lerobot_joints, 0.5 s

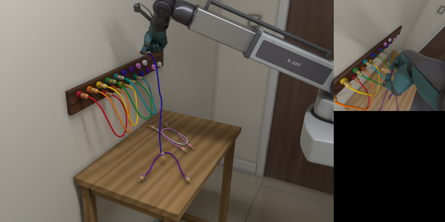R joints -20 112 188 -27 -94 103, 740 162 430, 36 29 -89, 18 -96 -23, 0, tips 18 35 105, 19 58 103, 7 32 70, -8 29 64, -17 31 56. Torso joints 703. Base. Camera 149 1295 784, 36 -83 -42, -91 -40 1
{"j1.pos": -19.6, "j2.pos": 111.6, "j3.pos": 187.7, "j4.pos": -27.4, "j5.pos": -94.2, "j6.pos": 103.1, "grip.pos": 0, "thumb_x.pos": 18.1, "thumb_y.pos": 35.4, "thumb_z.pos": 105.4, "index_x.pos": 19.0, "index_y.pos": 58.1, "index_z.pos": 103.0, "middle_x.pos": 6.7, "middle_y.pos": 32.2, "middle_z.pos": 69.7, "ring_x.pos": -8.1, "ring_y.pos": 28.9, "ring_z.pos": 64.1, "little_x.pos": -17.1, "little_y.pos": 31.1, "little_z.pos": 55.7, "t1.pos": 703.1, "forward.pos": 0.0, "left.pos": 0.0, "turn_left.pos": 0.0}

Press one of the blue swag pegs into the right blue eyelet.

{"j1.pos": -12.1, "j2.pos": 102.4, "j3.pos": 183.4, "j4.pos": -27.4, "j5.pos": -89.4, "j6.pos": 112.8, "grip.pos": 0, "thumb_x.pos": 22.0, "thumb_y.pos": 63.9, "thumb_z.pos": 79.9, "index_x.pos": 26.0, "index_y.pos": 33.0, "index_z.pos": 79.2, "middle_x.pos": 6.6, "middle_y.pos": 31.8, "middle_z.pos": 70.5, "ring_x.pos": -8.3, "ring_y.pos": 29.1, "ring_z.pos": 62.9, "little_x.pos": -16.6, "little_y.pos": 31.1, "little_z.pos": 56.5, "t1.pos": 703.1, "forward.pos": 0.1, "left.pos": 0.0, "turn_left.pos": 0.0}
